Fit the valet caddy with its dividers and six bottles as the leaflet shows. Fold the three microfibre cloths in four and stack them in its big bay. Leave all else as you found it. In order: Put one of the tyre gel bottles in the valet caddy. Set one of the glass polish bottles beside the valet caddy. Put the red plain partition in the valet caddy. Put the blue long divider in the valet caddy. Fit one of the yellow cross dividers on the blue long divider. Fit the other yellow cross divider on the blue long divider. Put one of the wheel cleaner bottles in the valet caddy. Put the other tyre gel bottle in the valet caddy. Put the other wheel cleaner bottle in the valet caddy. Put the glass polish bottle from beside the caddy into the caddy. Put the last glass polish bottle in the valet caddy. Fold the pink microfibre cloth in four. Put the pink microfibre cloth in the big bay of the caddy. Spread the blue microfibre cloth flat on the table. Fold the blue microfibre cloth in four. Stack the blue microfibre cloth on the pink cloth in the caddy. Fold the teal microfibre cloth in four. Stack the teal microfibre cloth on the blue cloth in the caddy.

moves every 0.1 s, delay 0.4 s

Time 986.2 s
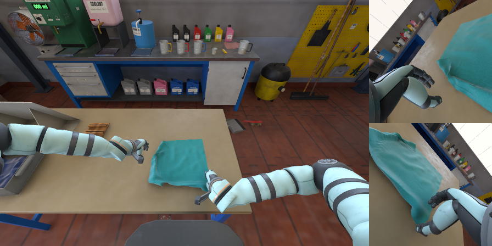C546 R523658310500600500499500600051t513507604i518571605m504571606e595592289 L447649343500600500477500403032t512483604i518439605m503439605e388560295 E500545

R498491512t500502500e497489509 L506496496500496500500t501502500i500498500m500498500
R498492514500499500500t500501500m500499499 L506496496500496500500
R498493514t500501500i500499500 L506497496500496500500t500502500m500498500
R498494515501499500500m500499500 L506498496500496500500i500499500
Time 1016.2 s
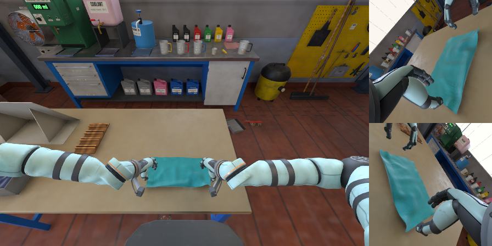C546 R520644317501600500449501586052t513507604i518571605m503572606e604583288 L460644317499600500449500414041t513487604i518434605m503432605e383566289 E500545

R498500513500484500500t500507500i500496500m500497500 L504501513500515500500t500499500i500501500m500501500
R498501512500484500500t500499500i500499500m500499500 L504501513500516500500t500490498i500507499m500505499e515481516
R498502512500484501500t500499500 L504502513500516500500t499502501i500500501m500501501
R498503512500484501500t500499500m500499500e487478517 L504503512500516500500t499500501i500502501m500504501
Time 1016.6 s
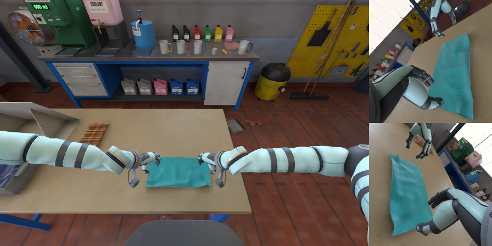C546 R520644323501600500429500570047t513510604i518569605m503570606e604575292 L462644323500600500430500429034t513483604i518437605m503434605e385560293 E500545

R498504511500484500500e483475520 L505503512500516500500t500503501i500499501m500502501
R498503511499484500500i500499500e478473521 L504503512500516500500t501492498i500506498m500503499
R498503511499484500500m500499500e472470522 L504503512500515500500t500498500i500503500m500503500
R499502513501485499500t500501500i500498500m500498500e475479517 L504502512500515500500t500495499i500505499m500503499
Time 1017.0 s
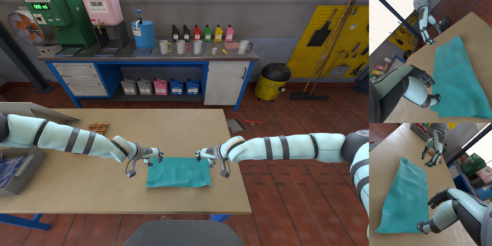C546 R519645328500600500415500553045t513511604i518568605m503569606e602570295 L463645328500600500416500446027t513479604i518441605m503437605e390554298 E500545

R499502514502485499500t500505500i500497500e490506505 L504503512500516500500t499502501i500499501m500501500
R498503512500484500500t500501500i500499500e500527496 L504503512500516500500t500498500i500502500m500505500
R498502509499485501500t500501500e500530495 L505502511500514501500
R498502508500487501500 L504501509500512501500t500497500i500503500m500505500
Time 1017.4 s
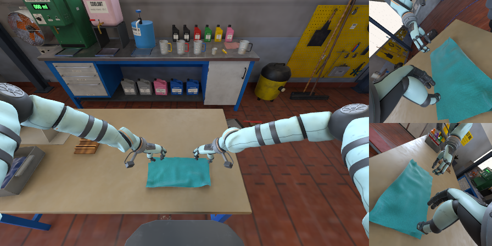C546 R518648334500600499405500531044t513511604i518567605m503568606e593558304 L465647334500600500405500468021t513477604i518444605m503441605e403546306 E500545

R499502506501490500500 L503501506500510500500t500494499i500505499m500501499e514506504
R498500504501493500500 L501500504500507500500t500501500i500501500m500501500e507506502
R498499502500496500500 L500500502500504500500t500496499i500504499m500502500
Lt501487496i499509497m500506499
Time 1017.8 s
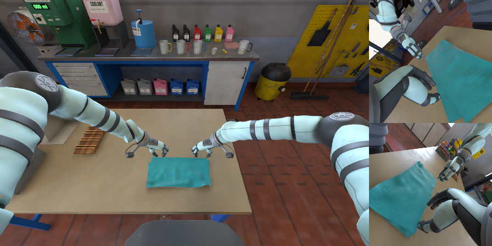C546 R517649340500600499400500509041t513513604i518566605m503566606e590564304 L467649340500600500400500491017t513475604i518446605m503445605e417543311 E500545

Lt500500501i500501500m500501500
Lt500504501i500496501
Lt499508502m500497501
hold
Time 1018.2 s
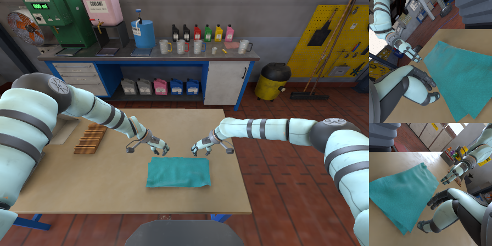C546 R517650342500600500400500500041t513513604i518566605m503566606e589569304 L467650342500600500400500500007t513470603i518452604m503449605e422544312 E500545

hold
R500500499 L499501499
R500502499 L499503499
R499505498 L500504499e497510500
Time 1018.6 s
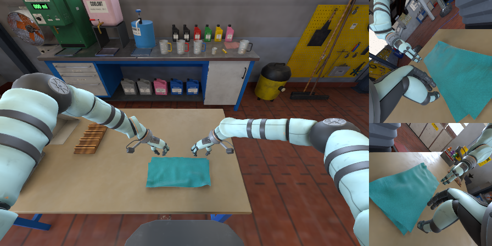C546 R517650342500600500400500500041t513513604i518566605m503566606e588569304 L467650342500600500400500500012t513473604i518448605m503448605e421544313 E500545

R500506498 L500506499e495512499
R500506499501500501500 L500507499
R500507499 L500508499
R500507499 L500508499
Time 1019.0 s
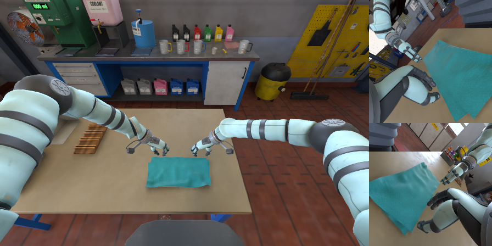C546 R516652341500600500400500500041t513513604i518566605m503566606e588571304 L467651342500600500400500500014t513474604i518448605m503447605e421547312 E500545

R500507499 L500507499e497512499
R500507498 L499507500e497512499
R499507499500500501500 L499508499e500510499
R499506499 L500506499e502509500
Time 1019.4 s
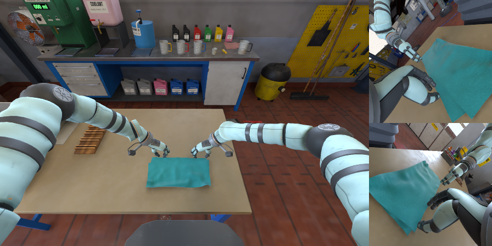C546 R517655342499600500400499500041t513513604i518566605m503566606e587574303 L467656342500600500400500500014t512474604i518448605m503447605e420551312 E500545

R500505498 L500505499e502508500
R500504498 L500504499e502507500
R500502499 L500502500e502505500
L500501499e502504500
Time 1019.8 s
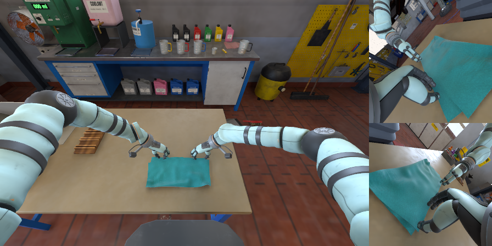C546 R516659342498600500400498500041t513513604i518566605m503566606e587577303 L467659342500600500400500500014t512474604i518448605m503447605e420554312 E500545

Le502502500
hold
L500499499
hold
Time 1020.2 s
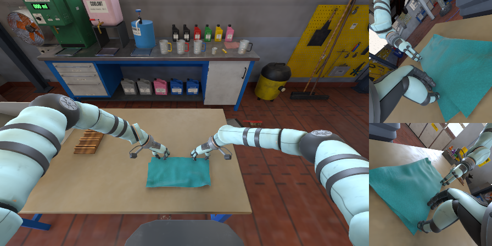C546 R516660341498600500400498500041t513513604i518566605m503566606e586578302 L467661343500600500400500500013t513474604i518448605m503447605e420557312 E500545

hold
R500500499m500499499 Lt501501501i500499501
hold
R500500499
hold
R500501499t499500500i500499500
hold
Rt500504500i500498500
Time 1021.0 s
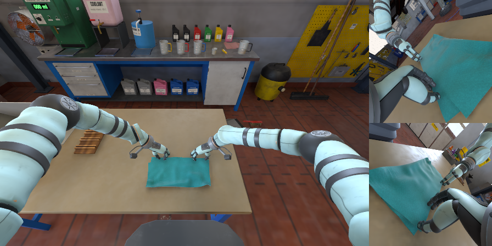C546 R516661342498600500400498500040t513513604i518566605m503565605e586579302 L467661343500600500400500500014t513474605i518448606m503447605e420557312 E500545

Rt501516498i500490499m500496500
Rt502527493i500483496m500492498
Rt502527492i500482495m500490498 Li501498500
Rt502517494m500491498
R500500499t500502500i500495500m500495500
Rt500495503i500498501m500498501 Lt500501500i500499500
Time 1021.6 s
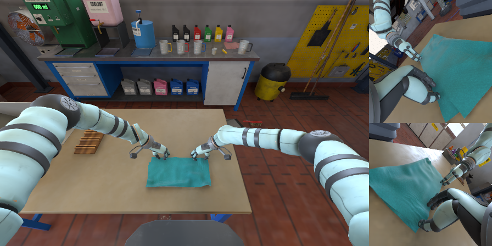C546 R516661342499600500400499500029t513520604i518561605m503563605e586579303 L467661343500600500400500500014t513474605i518448606m503447605e420557312 E500545

R501501499t499494503i500499501m500498501
Rt500495503i500500501
Rt500497502i500501501 Lt499501500
Rt500497501
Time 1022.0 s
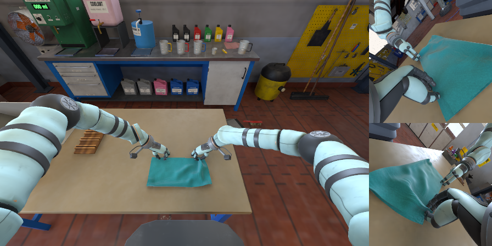C546 R516661342498600500400498500006t514535600i518552603m503556604e586579302 L467661343500600500400500500014t513473605i518447605m503447605e420557312 E500545

Rt500495501i500504501m500500501
Rt499491501i500507501m500503501
Rt499490502i500508501 Lt500502500m500501500
Rt499491502i500507501m500504501 Li499500500
Rt500491501i500506501
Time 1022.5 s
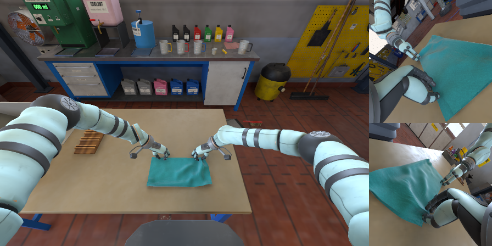C546 R516661342498600500400498500012t513529603i518551604m503556605e586579302 L467661343500600500400500500014t513473605i518447605m503447605e420557312 E500545

Rt500492501i500505501m500502500
R501501499t500492501i500505501
Rt500501500i500499500m500499500
Rt501511498i500493499m500496499 Lm501499500
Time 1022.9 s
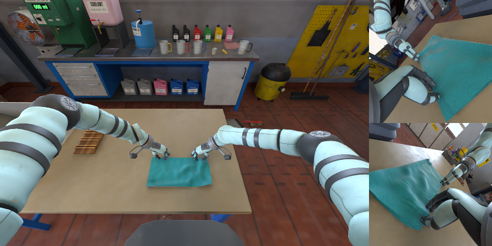C546 R516661342498600500400498500022t513524604i518557605m503559605e586579303 L467661343500600500400500500014t512474604i518447605m503448605e420557312 E500545

Rt502520495i500487497m500493498 Li501500500
Rt503524492i500485495m500492497
Rt503525489i499484494m500491497 Lm500499500
Rt502515494i499489496 Lt500500499
